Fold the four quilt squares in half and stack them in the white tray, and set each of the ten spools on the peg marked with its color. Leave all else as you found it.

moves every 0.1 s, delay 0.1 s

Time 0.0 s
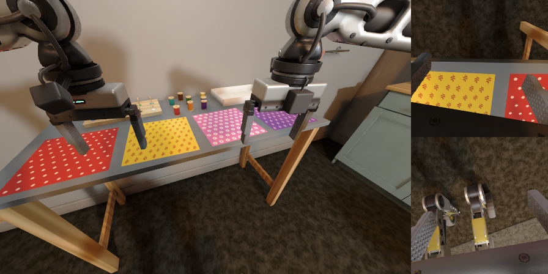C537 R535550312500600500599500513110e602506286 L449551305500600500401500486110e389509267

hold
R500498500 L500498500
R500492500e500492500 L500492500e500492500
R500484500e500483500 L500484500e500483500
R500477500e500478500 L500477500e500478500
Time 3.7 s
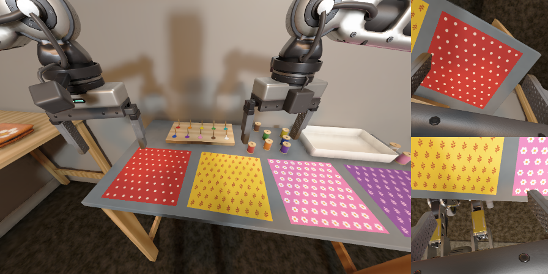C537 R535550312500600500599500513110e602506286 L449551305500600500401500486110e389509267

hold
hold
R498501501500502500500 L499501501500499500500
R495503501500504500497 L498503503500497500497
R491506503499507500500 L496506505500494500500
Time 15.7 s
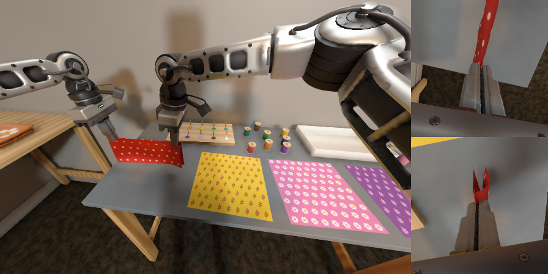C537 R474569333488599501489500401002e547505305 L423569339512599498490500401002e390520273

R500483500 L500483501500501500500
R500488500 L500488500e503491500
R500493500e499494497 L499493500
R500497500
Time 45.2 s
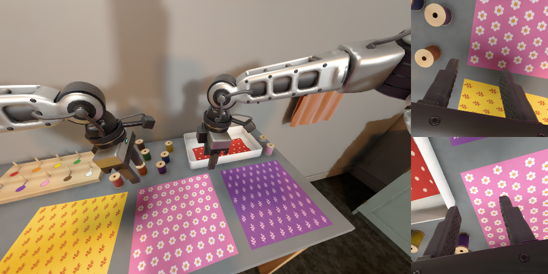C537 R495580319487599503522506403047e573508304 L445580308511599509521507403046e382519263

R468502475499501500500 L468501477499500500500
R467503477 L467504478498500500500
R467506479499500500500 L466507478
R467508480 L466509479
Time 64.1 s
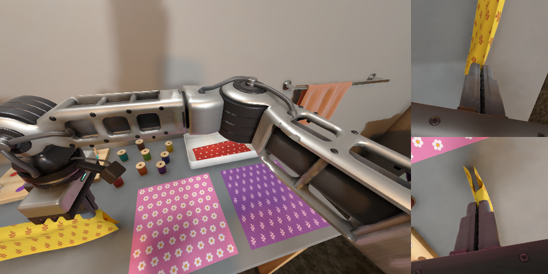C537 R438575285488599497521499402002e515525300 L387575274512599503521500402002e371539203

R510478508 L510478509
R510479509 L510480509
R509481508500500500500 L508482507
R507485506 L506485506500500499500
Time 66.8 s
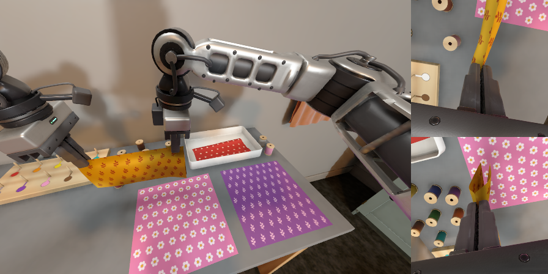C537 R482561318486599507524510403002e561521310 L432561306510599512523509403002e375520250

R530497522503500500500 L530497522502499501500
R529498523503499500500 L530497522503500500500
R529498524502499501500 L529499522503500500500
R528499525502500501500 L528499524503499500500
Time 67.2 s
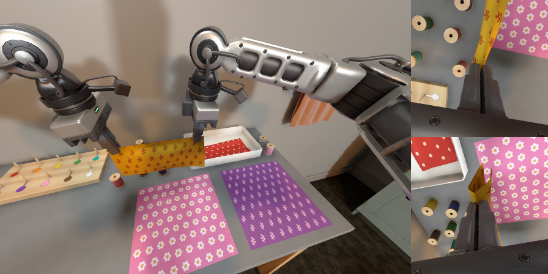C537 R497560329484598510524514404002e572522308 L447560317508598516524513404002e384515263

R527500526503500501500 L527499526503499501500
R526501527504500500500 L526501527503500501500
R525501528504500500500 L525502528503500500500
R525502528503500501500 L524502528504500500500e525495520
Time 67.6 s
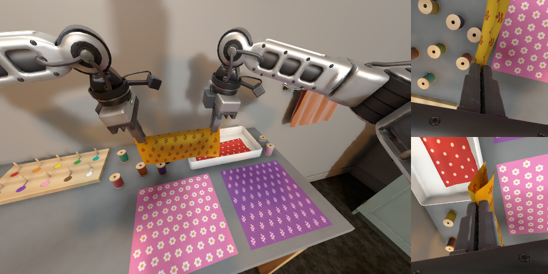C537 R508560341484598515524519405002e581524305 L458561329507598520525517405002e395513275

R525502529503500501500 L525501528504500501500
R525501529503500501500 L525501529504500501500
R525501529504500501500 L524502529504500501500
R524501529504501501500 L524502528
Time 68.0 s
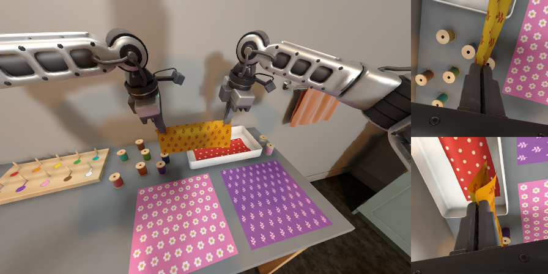C537 R518561353482597519524523406002e586526303 L468561340506597524524522406002e407511283

R525501528503501500500 L525501528503501501500
R525502528503500500500 L525501529504501501500
R524502529504500501500 L524502529504500500500
R523502529504500501500 L523503529504500500500
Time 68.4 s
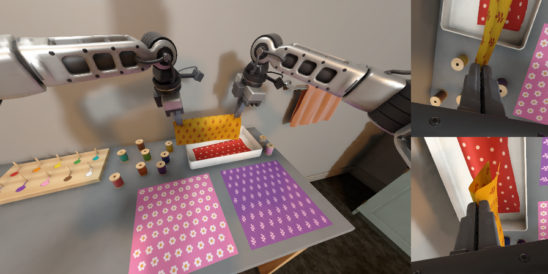C537 R529562365481595523523527407002e588527302 L479562353505596528524526406002e421513290

R521504529504500501500 L521504529504500501500
R517508529504500501500 L517507529504500501500
R513512529504500501500 L512512529505500501500
R507516528505500501500 L506517528506500501500
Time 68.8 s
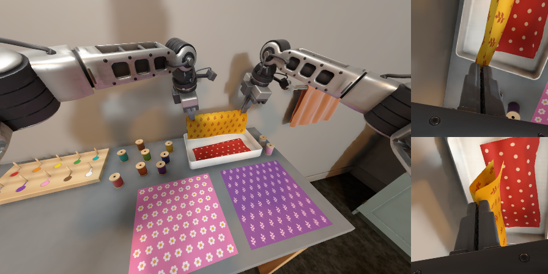C537 R537566379479593529523533409002e586529303 L487566367504594535523533408002e435517294

R503520525506500501500 L503521525506500501500
R501523518 L500523519504500501500
R500523512 L499523512
R499517507 L499517507
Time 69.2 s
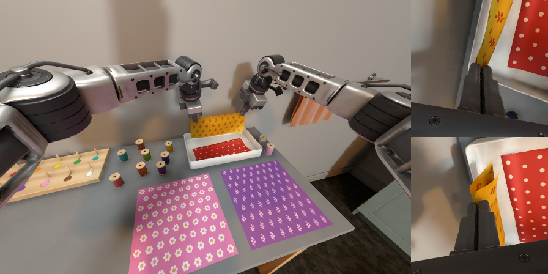C537 R537575387479592533523537410002e583534305 L487576374503592538523537410002e441523296

R499510503 L499510504
R500504501 L499505501
hold
hold
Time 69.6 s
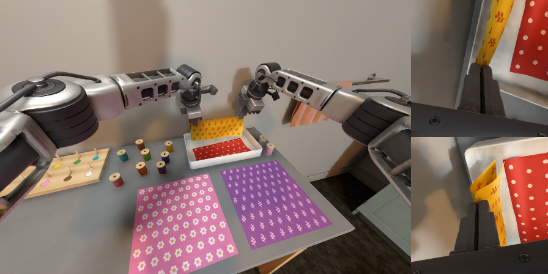C537 R537577387479592533523537410002e582535306 L487578375503592539523537410002e442525296

R500500500 L500500500
hold
hold
R500501500 L500501500
R500503499 L501503499
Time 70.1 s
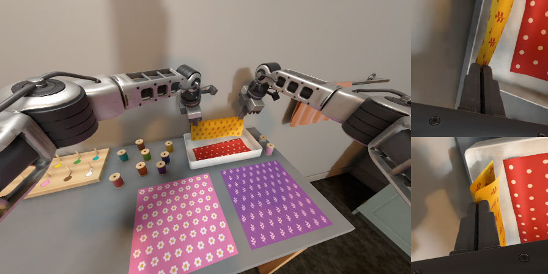C537 R537578387479592533523537410002e582535306 L487578375503592539523537410002e442525296

R500507498 L501506497
R501509496 L501507496
R501509493 L502508493
R502509490 L502508490
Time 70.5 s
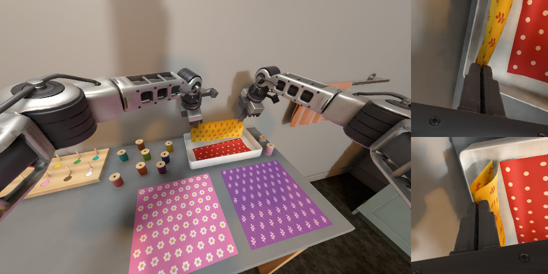C537 R538581385479592533523537410002e584537305 L488581373503592539523537410002e440526296

R503508489499500500500 L503508489499500500500
R503508488 L503508489498500499500
R503509488498500500500 L503509488
R503509489498500499500 L502509488498500500500
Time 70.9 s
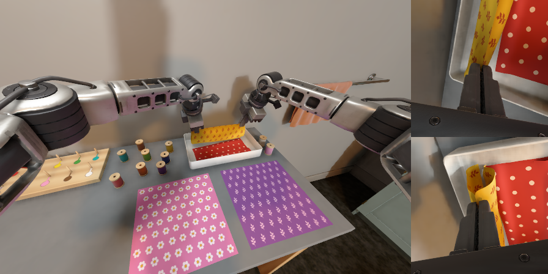C537 R539585380479593532523536410002e589539302 L489584368503593537523536409002e437526296

R503509489498500499500 L503509489498500500500
R503509489498500500500 L503509489498500499500
R503509489498500500500 L503509489498500499500
R503509489498500499500 L503509489498500500500
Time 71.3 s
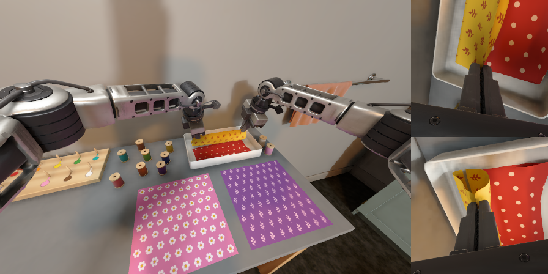C537 R540589375480594528523533408002e592540300 L490589362504594534524532408002e435527296

R502509489498500499500 L503509489498500500500
R503509489498500500500 L503510489498500499500
R503510489498500500500 L502510489498500499500
R502511489498500500500 L502510489498500500500
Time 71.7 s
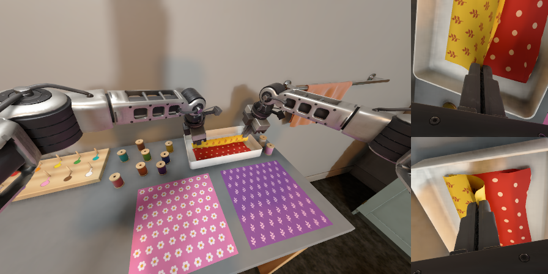C537 R541593371481595526523530408002e595541298 L491593358505595532524530408002e433529296

R503511490498500499500 L503510489498500500500
R503510490498500499500 L503510490498500499500
R502510489498500499500 L503510490498500499500
R502510489498500500500 L502510490498500500500
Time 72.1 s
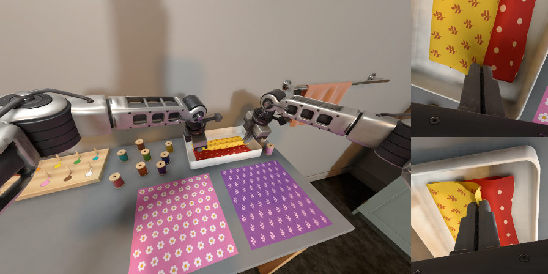C537 R542597366482596523523527407002e597543297 L493597353505596529524527407002e432530296

R503509491498500500500 L502509490498500500500
R502507492498500500500 L502508492498500499500
R501505494 L502506494e500498500
R501503496 L501503497499500500500e501498500
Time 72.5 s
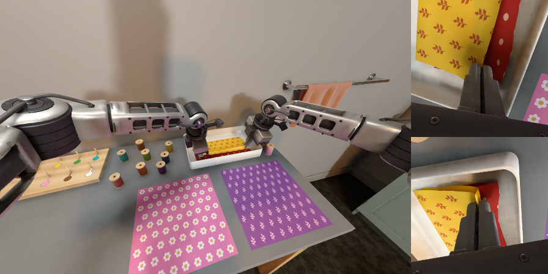C537 R543601362482596521523525406002e599544295 L494601350506596527524524406002e432531296

L501500499
R500501500 L500501499
hold
hold
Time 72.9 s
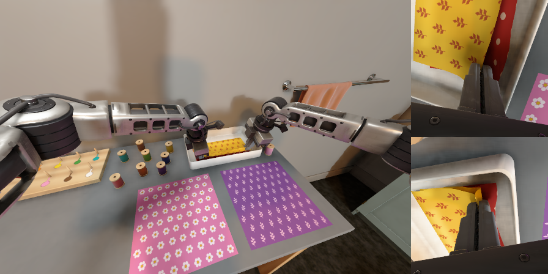C537 R543601362482596521523525406002e599544295 L494601349506596526524524406002e432531296

hold
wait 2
R500500500500500500520 L500500500500500500520
hold
hold
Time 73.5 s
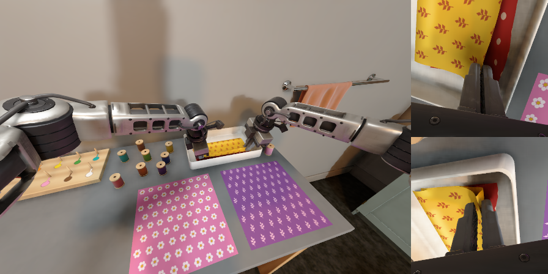C537 R543601362482596521523525406022e599544295 L494601349506596526524524406022e432531296

hold
hold
hold
hold
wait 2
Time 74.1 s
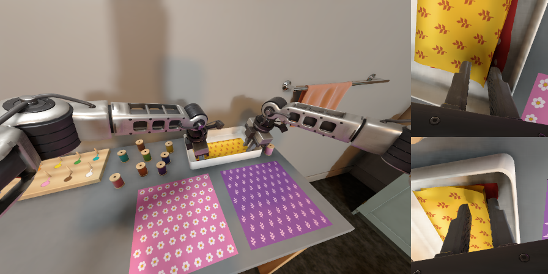C537 R543601362482596521523525406022e599544295 L494601349506596526524524406022e432531296

R500496500499500499500 L500496500
R500492500 L500492500
R500484500498499500500 L499485500499500500500
R499478498498499499503 L499479498497500499503
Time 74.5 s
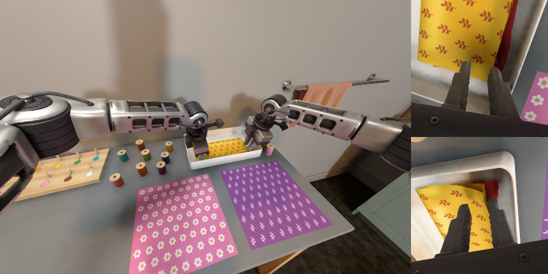C537 R543598362482597519524523406022e599543295 L494598349506597526524524406022e432530296

R497476493497500499500 L497476493497500499500
R494479485496500499506 L493478486497500499506
R491482479496500499500 L490481479496500499500
R489486476496500499500e503491498 L489486476496500499500
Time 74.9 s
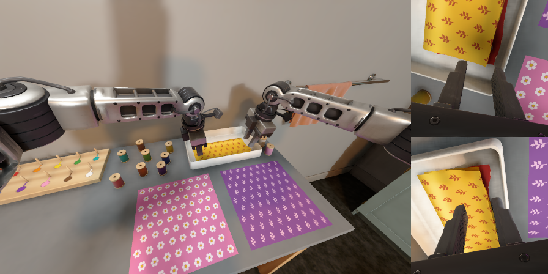C537 R541588356484598514525518405031e599539296 L491588343508598521524518405031e426524294

R493492484 L493493484
R498498494 L498498494
hold
hold
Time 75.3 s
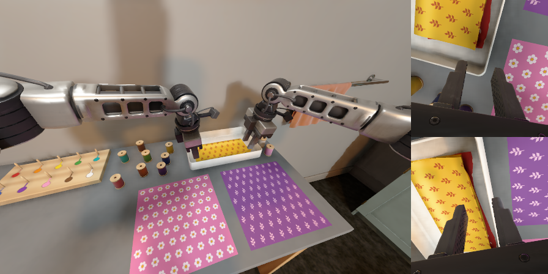C537 R539587352484598512525516404031e599538295 L489587339508598519524517404031e423523293

R493497488499500500505 L494497488498500500505
R487495476497500499507 L488495475496500500507
R483497472497500499500 L483498471496499499500
R482502473 L482503472
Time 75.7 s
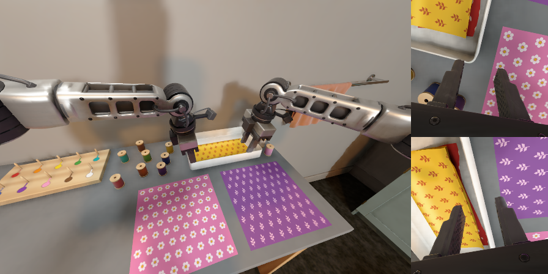C537 R533586342485598509525513404038e600538295 L484586329509599515525512404038e416522290

R481506473498499499500 L482506473497500500500
R481507473497499499504 L481507472497500500503
R481507473497499500500 L481507472497499499500
R481507473497500500500 L481507472
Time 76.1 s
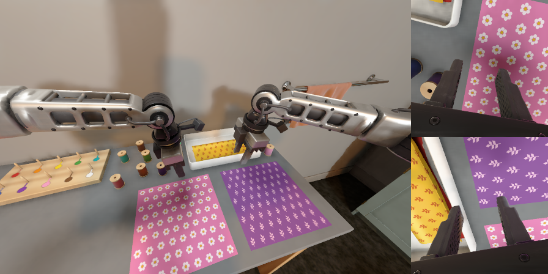C537 R526588332486599506526510404042e598539296 L476588318509599512526509404041e405523285

R481507473497500499500 L482506472497499500500
R481507473497499499503 L481506473497500500504
R481507474 L481507473497500499500
R481506474498499500500 L481507472497499499500
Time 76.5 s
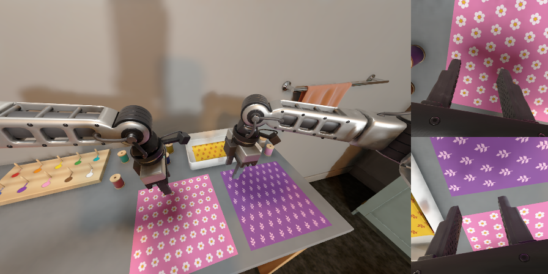C537 R518592320487599503526506404045e594541299 L468591306510599508526505404045e395524278

R481506473497499500500 L481506472
R481507473497499499504 L482506473498500500504
R481507474 L482507473497500500500
R482508475498500500500 L482508474497499500500
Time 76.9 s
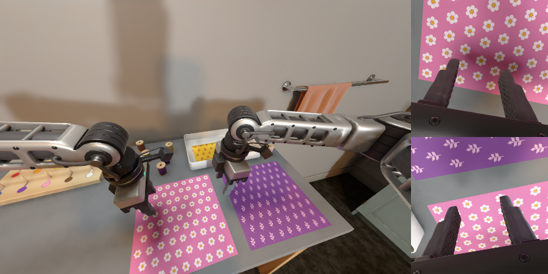C537 R508595307488599499528502404049e587543303 L459595293511599505527502404049e386526270

R485513479498500500500 L485513478
R489518485498500500500 L490518485498500500500
R495522492 L495522492
R498522498 L498523497
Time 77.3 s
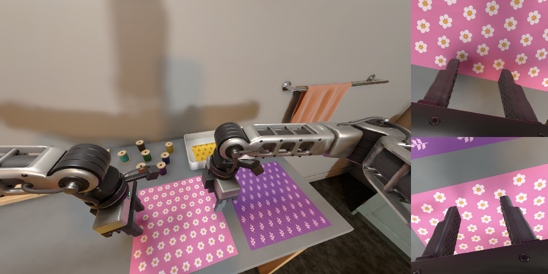C537 R504603301488599497527500404049e583547304 L455603287511599503528500404049e382531265

R500517500 L499518499
R500511500 L500511500
hold
hold
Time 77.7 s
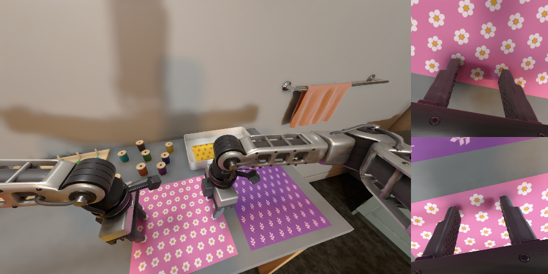C537 R504607301488599497528500404049e583550304 L455607287511599503528499404049e382534265

R500500500
hold
R500501500
L500501500
R500502500 L500503500
R500503500 L500504500
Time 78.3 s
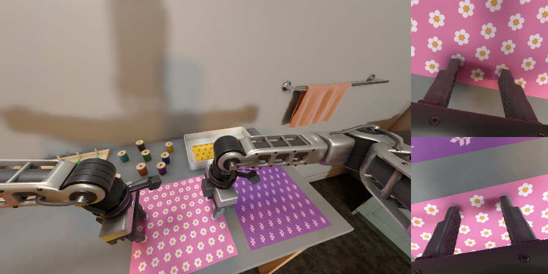C537 R504607301488599497527500404049e583550304 L455607287511599503528500404049e382534265

L500503500
L501503500
R500502500500500500493 L501503500500500499493
R500503500
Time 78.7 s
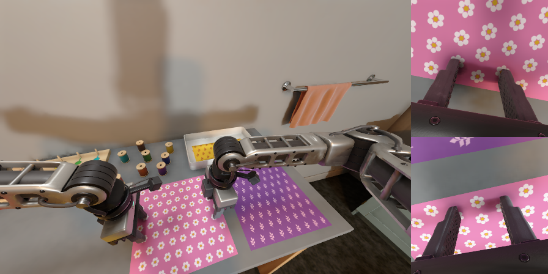C537 R504608302488599497527500404049e583551304 L455608287511599503528500404048e382534266

L500503500
hold
R499503500500500500494 L500503500500500500494
hold
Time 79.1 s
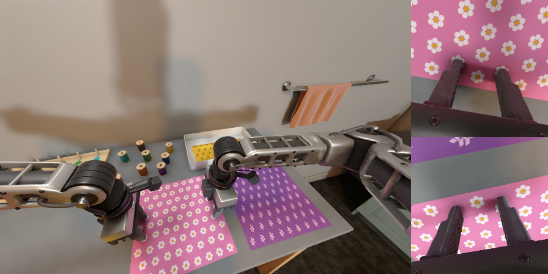C537 R504608301488599497528500404037e583551304 L455608287512599503528500404037e382535265

R500502500500500500493 L500503500499500500493
hold
R500502501500500500494 L500503500500500500494
hold
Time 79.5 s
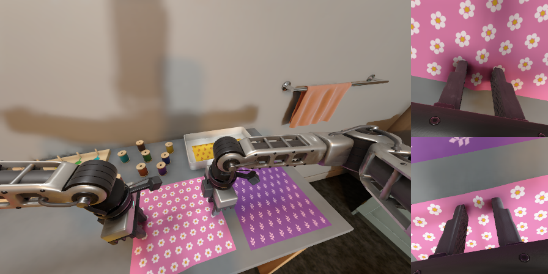C537 R504608301488599497528500404024e582551304 L455608287511599503528500404025e382534266

R500503501500500500493 L500502499500500500493
L500503499
R500502500500500500494 L500503500499500500494
hold
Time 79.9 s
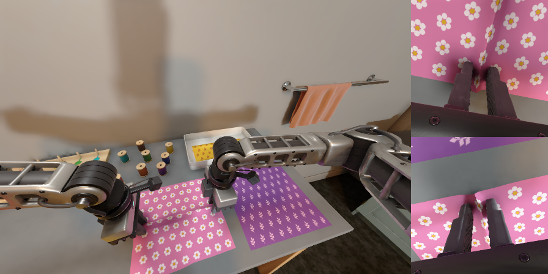C537 R504608302488599497528500404012e582551304 L455608287511599503528500404012e382534266

R500503500500500500496 L500503500500500500496
hold
R500503500500500500497 L500504499500500500497
hold
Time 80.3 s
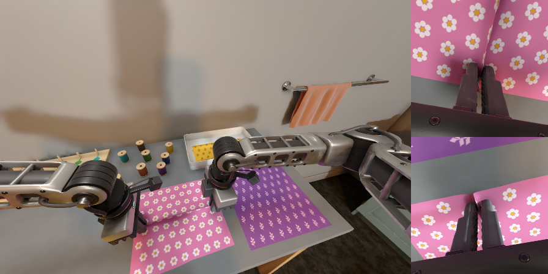C537 R504608302488599497528500404002e582551304 L455608287511599504528500404002e382535266

R500503500499500500506 L500503499499500500506
hold
hold
hold
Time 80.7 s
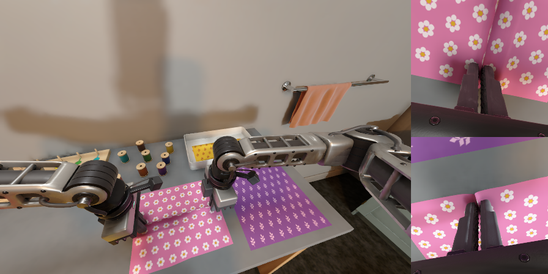C537 R504608302488599496528500404005e582551304 L455608287511599503528500404006e382534266

R500503500500500500495 L500504499500500499495
hold
R500502500 L499504499499500500500
L499503499
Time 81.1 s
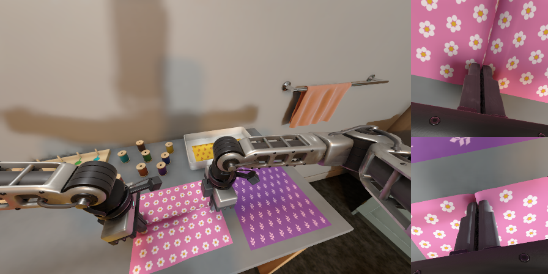C537 R504608302488599497528500404002e582551304 L455608287511599503528500404002e382535266

R500503500
hold
hold
L500504499
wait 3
R500500500 L499501499
R500496500 L499497499
R500489500 L500489500
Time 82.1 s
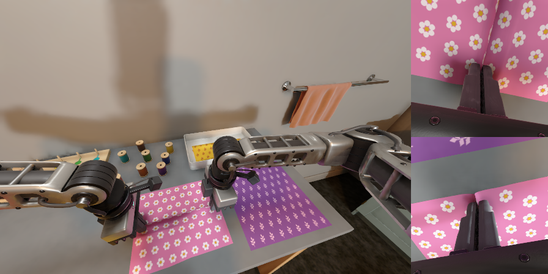C537 R504607301488599496528500404002e583550304 L455607287511599503528500404002e382534265

R500482500 L500482500
R501477500 L499477500
R501474500 L499475500
R500473500 L500474500
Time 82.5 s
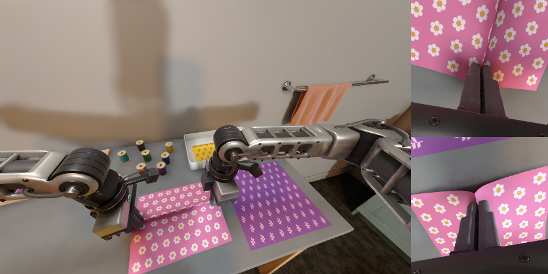C537 R504596301488599497527500404002e583546304 L455597287511599503528500404002e381530264

R500474500500499500500 L500474500
R501474501 L500474501
R502474503 L501474503e500485498
R503475505 L503475505501500500500
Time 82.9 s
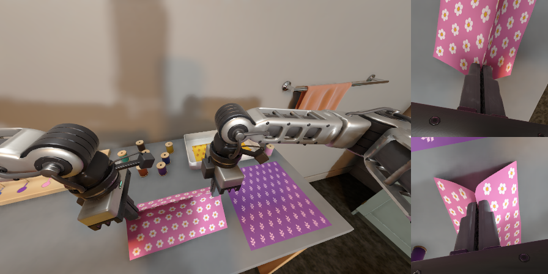C537 R505585302488599497528500404002e583540305 L455585288512599503528500404002e381524262

R504475507501500500500 L504476507
R505476508502500500500 L505476508501500500500
R506477509502500500500 L505476510502500500500
R506476511 L506476510502500501500
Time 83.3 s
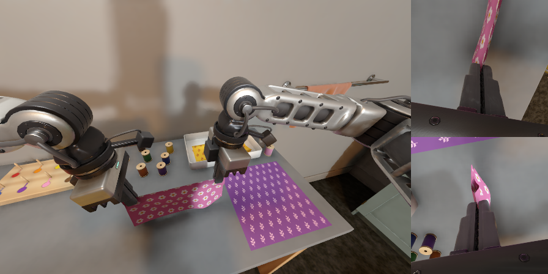C537 R507575305488599499528502404002e584535305 L457575291511599505528502404002e383519264

R506477511501500500500 L506477511
R506479509502500500500 L506479510501500501500
R505482508 L505482508502500500500
R503487506501500500500 L503488505
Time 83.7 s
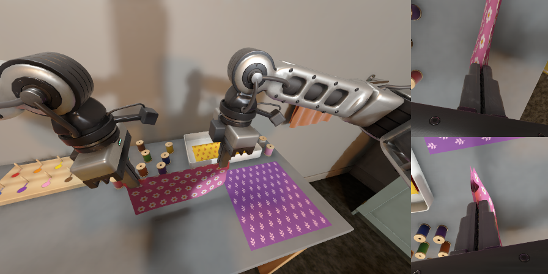C537 R509565310487599501528504404002e585530304 L460565295511599508528504404002e386515266

R502493504 L501493504
R501497502 L501497502
L501499500500500501500
L500500500
